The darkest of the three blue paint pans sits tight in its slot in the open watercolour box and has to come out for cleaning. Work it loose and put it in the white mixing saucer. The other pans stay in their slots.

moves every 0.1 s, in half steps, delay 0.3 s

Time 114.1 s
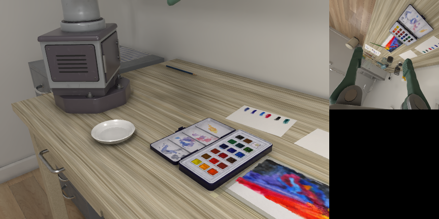C525 R496502371530584455555523580100

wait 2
R503502499499498502500
R506506496500494504500
R511512494501488507500
R516516492501484509500
R521520491501480513500
R523526490500476515500
R527532487502472516500
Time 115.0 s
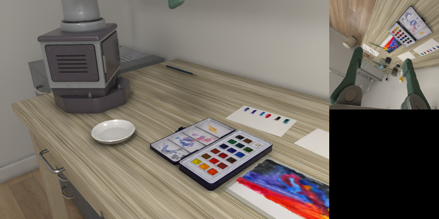C525 R498505370529586458548525584100

R531538487501468518500
R533542488502464520500
R534548490502462520500
R536554491503460519500
R537560494503456519500
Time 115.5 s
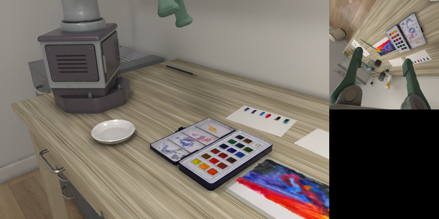C525 R505513367525590465522530593100

R538564496505454519500
R535568499505454519500
R533572503505454519500
R533574505506454518500
R527574507507454516500
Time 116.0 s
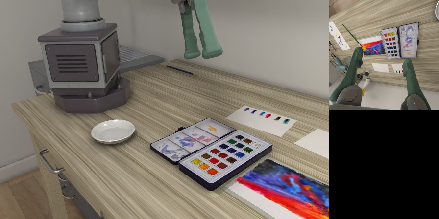C525 R516531365518596479474525593100

R524572510507456516500
R523572514507458514500
R518568514506460511500
R515564517507462509500
R511558515507466509500
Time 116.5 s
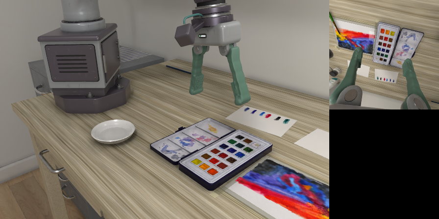C525 R523549367509599489439514578100

R509552515506470507500
R507544514504474506500
R505536513504480506500
R503528510505484504500
R502520505504490502500
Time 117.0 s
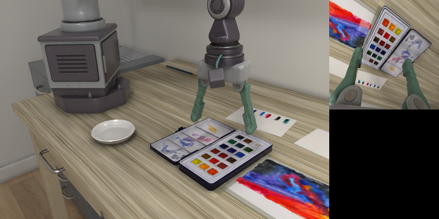C525 R526566372502600498415503553100

R501510503
R500502500500498500500
hold
hold
R500502500500486500460
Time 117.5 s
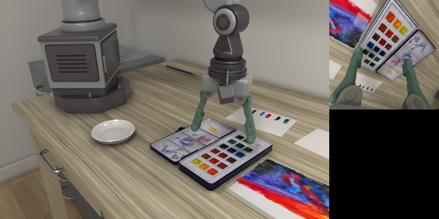C525 R527570373500600500411500545100

R502506501500470500460
R503508499500462500460
R503506499500460500460
R501506498500460500460
R503506499500462500466
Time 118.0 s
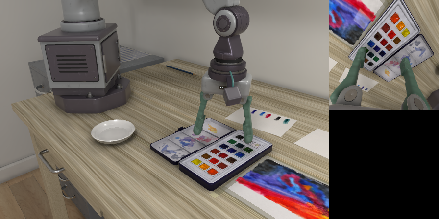C525 R527571373500600500405500532078

R503506499501462498500
R503506499501462498500
R501508498500462500500
R501508498500462500500
R503506499500462500500
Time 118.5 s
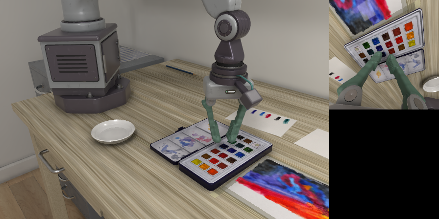C525 R527573373500600500400500492013

R503506499500462500500
R503506499500462500500
R503506499500462500500
R503506499500462500500
R501506498500464500500
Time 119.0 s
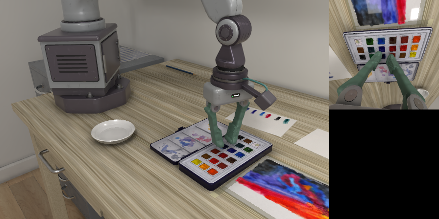C525 R528575372500600500409500458013

R501504498500478500500
hold
hold
R499502502491500496500
R500506504483500493500
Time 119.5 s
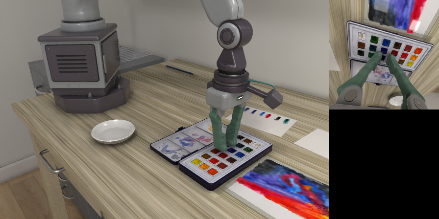C525 R528576372500600500422500437013

R500506504487500495500
R501506503
R500504500
R500504500
hold
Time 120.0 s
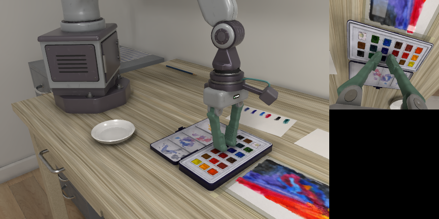C525 R528577373503600492422497437013

R500504500
hold
hold
R498504499
R498502499
R496502498
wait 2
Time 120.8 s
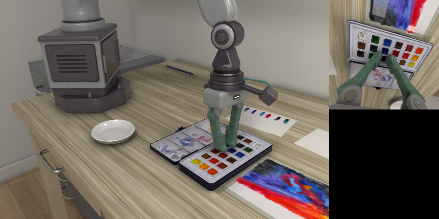C525 R528577373503600492422497437013

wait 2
R500504500
R501504503
hold
R501506503500500500500
hold
R501506503
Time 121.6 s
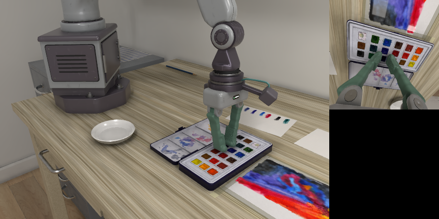C525 R528577373503600492422497437013

R501508503
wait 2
R499502502
R500496500500502500500
R500494500498508499500
R499492497498516499500
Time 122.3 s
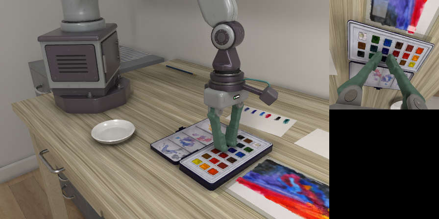C525 R529577373503600492422497437013

R500492496496526498500
R500494494496534498500
R500496494494536498500
R500498496494536498500
R500500496496534500500
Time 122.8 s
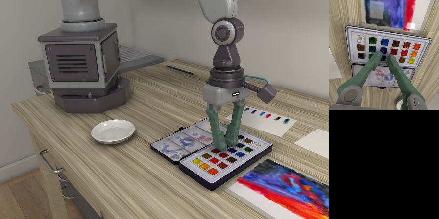C525 R529576372503599489412497453013

R500502496496532500500
R501502498496524498500
R501502498498514499500
hold
hold
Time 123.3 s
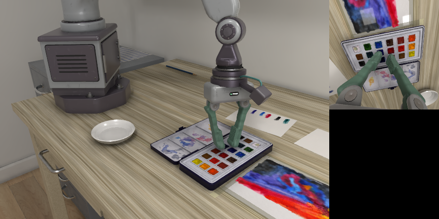C525 R529576371500599484402497480013

hold
R502500501500500500505
R501498503
hold
hold
hold
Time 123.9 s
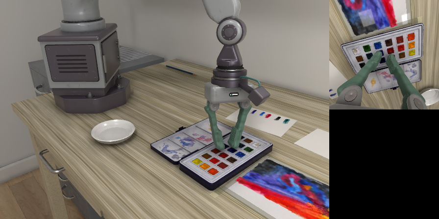C525 R529576371499599484402497483018

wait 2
R501504498496502500500
R499508497494502500500
R498510499
hold
R497504501
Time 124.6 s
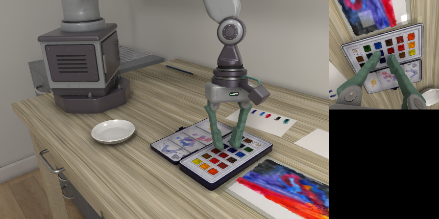C525 R529576371499598482401496484018

R496504500
hold
R497504501
R500506500
R502508501
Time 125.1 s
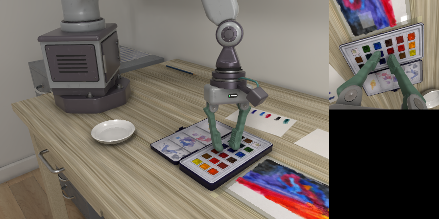C525 R529577371500598482401497484019

R504508500
R504508500
hold
R503508499
hold
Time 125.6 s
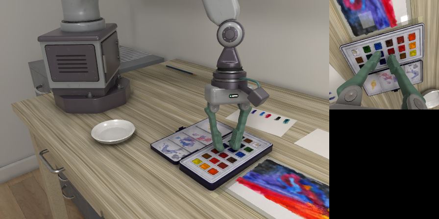C525 R529577371500598482401497484018

hold
R500502500
R498498499
R496496500494500500500
R492498503492500499500
R496502505494500500500
R499504502
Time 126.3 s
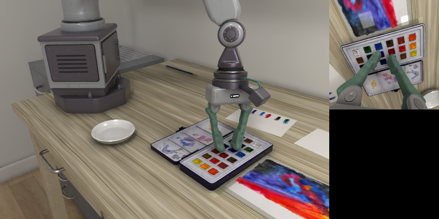C525 R529577371500598482401497484018

R500506500
R500508500
R503508499
hold
R503508499
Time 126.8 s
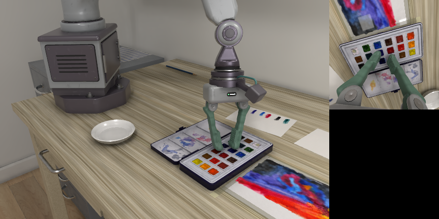C525 R529577371500597477401496484018

hold
hold
hold
hold
R501508498502500501500
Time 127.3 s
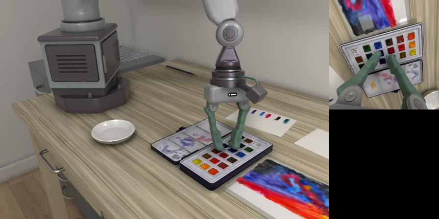C525 R529577371500597477401496484018

R500508496504500502500
R500508496506500502500
R499508493506500502500
hold
hold
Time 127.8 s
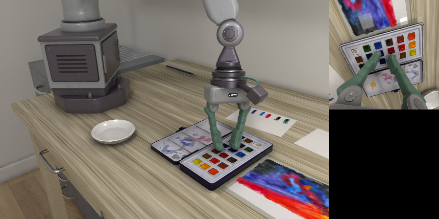C525 R529577371500598480401496483018

hold
R501506498
R501506498497502501500
R503506499497502503500
R504506502497500503500
R504506502497500501500
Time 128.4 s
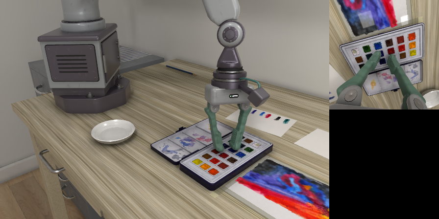C525 R529577371499598481401496484018

R500506500
hold
hold
R498502499
R498496499
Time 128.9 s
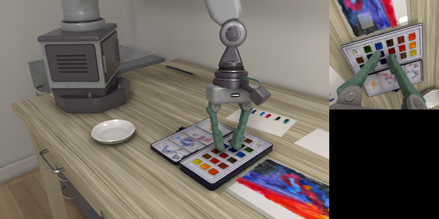C525 R529577371498598480401495484018

R494496498498500504500
R493498495
R494502498
R496506498
R497506501499502502500
hold
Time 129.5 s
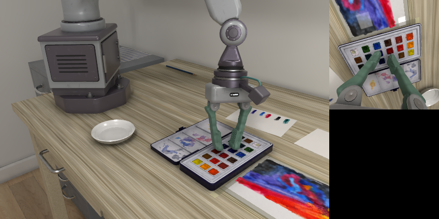C525 R528576370497598479402493484018

R498506499499500502500
R500508500
R503508499
R503508499500500500500
R503508499
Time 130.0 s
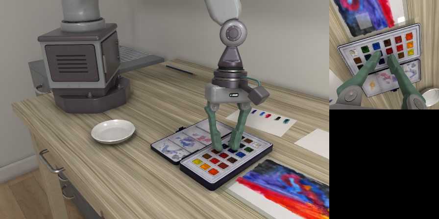C525 R528577370496598478401493484018

hold
hold
R501506498491500501500
R502506501486500498500
R504506502490500498500
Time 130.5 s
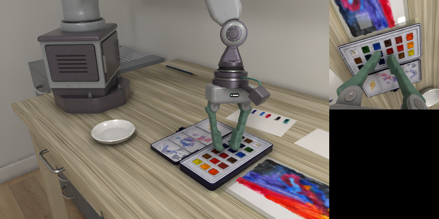C525 R529577370497598479401493484017

R503508503496500498500
hold
hold
R502504501
R500500500
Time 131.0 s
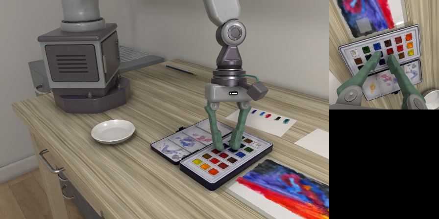C525 R529576370498596472401493485017

R500498500504500502500
R500494500506500502500
R500496500506500502500
hold
R500500500
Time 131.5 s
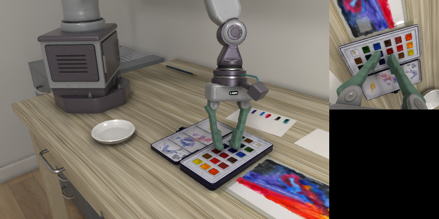C525 R529576370497596474401493485018

hold
R500498500500500500497
hold
R500500500
hold
hold
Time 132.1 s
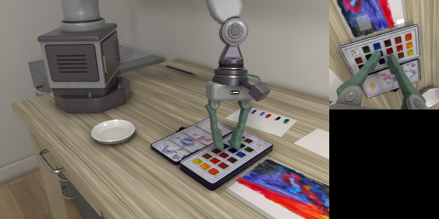C525 R529576370497597475401492485018

hold
hold
R497502503
R494504504
R496506505
R499506502
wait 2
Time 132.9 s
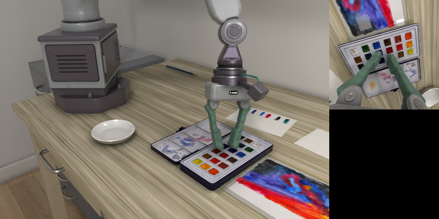C525 R528576371497597475401492485015

R498502499
R496502498
R494502498
hold
hold
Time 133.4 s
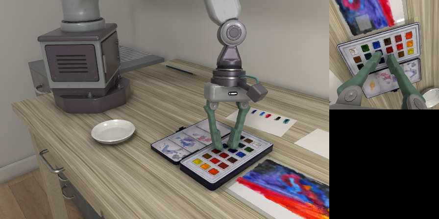C525 R528577371497597475401493484015

R499502497500500500500
hold
R498502499
hold
hold
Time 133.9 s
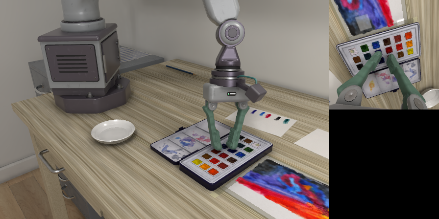C525 R528577371497597475401493484015

R500504500
R500506500
R502506501
hold
R501506503
